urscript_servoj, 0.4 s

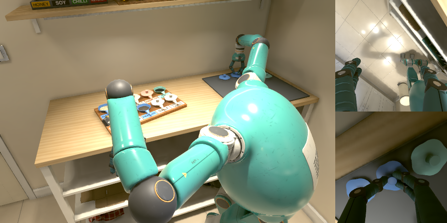R joints 78 115 -94 48 -46 76 -77, 272 -796 894, 2 0 -100, -92 -40 -2, 11, tips 0 -15 145, 12 11 147, -12 15 147. L joints 120 115 -62 127 -57 106 -45, 323 359 1056, 1 0 -100, 0 -100 0, 126, tips 0 75 145, 12 -74 147, -12 -74 147. Torso joints 391. Base. Camera -62 750 1578, 43 -71 -56, -87 -49 -4
servoj([1.3534, 2.0082, -1.6361, 0.8445, -0.7993, 1.3285, -1.3473]) # right
rq_move(232) # right
set_thumb([0.000, -0.015, 0.145]) # right
set_index([0.012, 0.011, 0.147]) # right
set_middle([-0.012, 0.015, 0.147]) # right
servoj([2.0932, 2.0102, -1.0861, 2.2155, -1.0030, 1.8423, -0.7785]) # left
rq_move(0) # left
set_thumb([0.000, 0.075, 0.145]) # left
set_index([0.012, -0.074, 0.147]) # left
set_middle([-0.012, -0.074, 0.147]) # left
set_torso([0.391])
set_base([0.000, 0.000, 0.0000])

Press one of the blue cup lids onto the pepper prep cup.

servoj([1.3622, 2.0221, -1.5940, 0.8385, -0.8372, 1.3686, -1.3365]) # right
rq_move(255) # right
set_thumb([0.000, 0.000, 0.139]) # right
set_index([0.012, 0.001, 0.142]) # right
set_middle([-0.012, 0.005, 0.143]) # right
servoj([2.0931, 2.0113, -1.0863, 2.2156, -1.0030, 1.8420, -0.7796]) # left
